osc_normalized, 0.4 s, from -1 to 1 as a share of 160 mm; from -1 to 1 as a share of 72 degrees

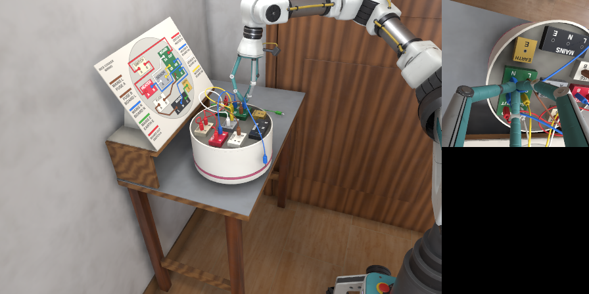R 637 -286 948, 9 20 -98, 38 90 22, 0, tips 0 -5 200, 6 3 201, -6 4 201. Base. Camera 339 714 1553, 29 -73 -61, -94 -32 -7

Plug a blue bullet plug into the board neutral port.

[-0.003, 0.001, -0.009, 0.000, 0.000, 0.000, 1.00, 0.000, 0.027, -0.008, -0.019, -0.013, -0.014, 0.022, -0.011, -0.013, 0.000, 0.000, 0.000]
